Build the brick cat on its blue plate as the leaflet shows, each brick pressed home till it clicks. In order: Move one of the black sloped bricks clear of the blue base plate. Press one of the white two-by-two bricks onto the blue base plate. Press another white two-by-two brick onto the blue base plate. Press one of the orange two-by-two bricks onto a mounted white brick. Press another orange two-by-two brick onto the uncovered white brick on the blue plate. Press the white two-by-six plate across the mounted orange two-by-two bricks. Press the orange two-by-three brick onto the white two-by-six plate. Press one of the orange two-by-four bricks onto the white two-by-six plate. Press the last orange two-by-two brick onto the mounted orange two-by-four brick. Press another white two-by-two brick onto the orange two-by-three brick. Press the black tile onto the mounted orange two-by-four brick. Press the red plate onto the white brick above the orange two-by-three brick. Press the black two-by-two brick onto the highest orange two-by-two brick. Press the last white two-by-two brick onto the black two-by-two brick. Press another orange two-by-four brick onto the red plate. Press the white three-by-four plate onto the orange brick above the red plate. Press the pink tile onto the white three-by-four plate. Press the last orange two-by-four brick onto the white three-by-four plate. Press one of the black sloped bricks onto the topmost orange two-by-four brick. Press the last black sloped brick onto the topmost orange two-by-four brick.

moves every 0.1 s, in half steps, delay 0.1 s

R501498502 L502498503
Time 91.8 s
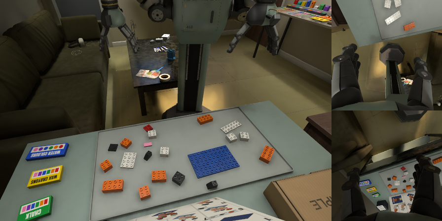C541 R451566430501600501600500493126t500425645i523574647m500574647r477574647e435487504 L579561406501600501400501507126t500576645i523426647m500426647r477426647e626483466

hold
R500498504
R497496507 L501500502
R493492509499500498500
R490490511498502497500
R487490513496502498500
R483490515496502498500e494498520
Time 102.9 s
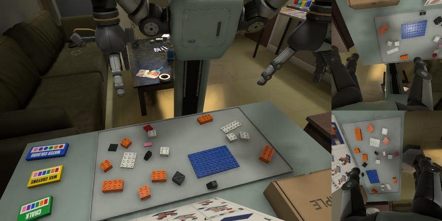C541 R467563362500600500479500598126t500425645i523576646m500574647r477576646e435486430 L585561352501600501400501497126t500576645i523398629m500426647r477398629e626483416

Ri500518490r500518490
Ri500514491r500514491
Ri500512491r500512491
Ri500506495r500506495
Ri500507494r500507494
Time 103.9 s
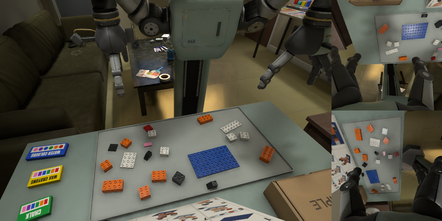C541 R467564361500600500479500598120t500430645i523602629m500567647r477602629e435486430 L585565353501600501401501487120t500570645i523398629m500433647r477398629e627485415

R550526470t500509500m500490500 L495590519500442500500t500491500m500510500
R571538455501496502500t500508499m500489499 L494596520500438500500t500492500m500511500
R583548448503494501500t500506499m500489499 L495600522500434500500t500494500m500511500
R589550446502494499500t500506500m500489500 L495598522500432500500t500494499m500511500e517554466
R591550445500496500500t500507500m500490500 L493596523500432500500t500494499m500511500e511554468
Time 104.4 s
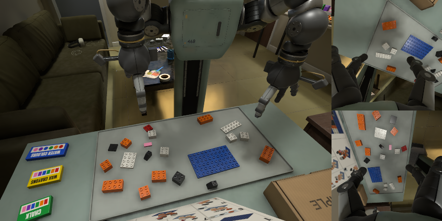C541 R484574350500600502476498597091t500442645i523603629m500551646r477603629e445488417 L583591358501600501424502435092t500558646i523398629m500448647r477398629e636498407

R589548446500496500500t500508500m500489500 L493596523500434500500t500493499m500511500e508558467
R589550446500494500500t500508500m500488500 L493592523500438500500t500492500m500511500
R590550444500494500500t500509500m500488500 L494586520502440499500t500491500m500512500
R590552444500494500500t500509500m500488500e592556435 L496566516500454500500t500491500m500511500
R588552445500494500500t500509500m500488500 L497542511500470500500t500491500m500505500
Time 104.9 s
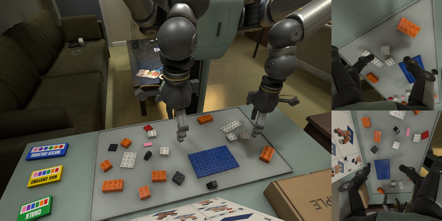C541 R509588334499600504471496596066t500452645i523603629m500535647r477603629e468496398 L581616364501600503472503404066t500548645i523398629m500465647r477398629e639513398

R586550446500496500500t500509500m500488500 L497520507500486500500t500491500m500504500
R586550446500496500500t500509500m500495500 L498504504500496500500t500491500
R581552449500496500500t500510500m500495500 Lt500490500
R574552453500496500500t500511500m500497500 Lt500496499i500501501m500508498r500501501
R558552465499496498500t500512500m500497500 L499498503t500499500i500499500m500501500r500499500
